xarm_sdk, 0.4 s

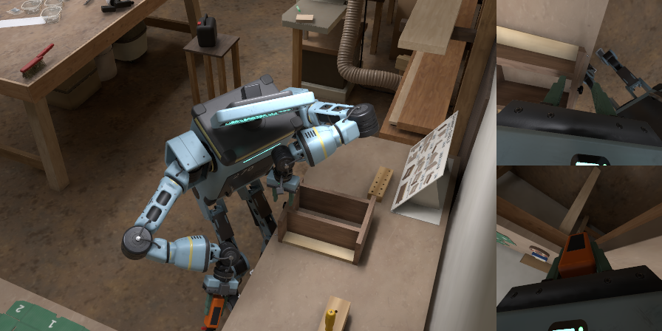R 432 -416 804, 33 -58 -75, 35 81 -47, 42. L 292 1 973, 1 0 -100, -86 -52 -1, 50. Base. Camera 1277 -778 2312, -62 40 -68, 58 81 -5
right.set_servo_cartesian([432.2, -415.7, 804.3, -147.8, 28.2, 173.1])
right.set_gripper_position(323)
left.set_servo_cartesian([292.4, 1.1, 973.0, -179.5, -0.1, -58.9])
left.set_gripper_position(384)
base.move(0.0, 0.0, 0.0)

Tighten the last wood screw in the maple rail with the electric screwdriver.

right.set_servo_cartesian([392.1, -380.3, 769.0, -129.9, 24.3, 209.2])
right.set_gripper_position(246)
left.set_servo_cartesian([292.0, 1.2, 972.6, -179.6, -0.1, -58.9])
base.move(0.1, 0.1, 0.0)
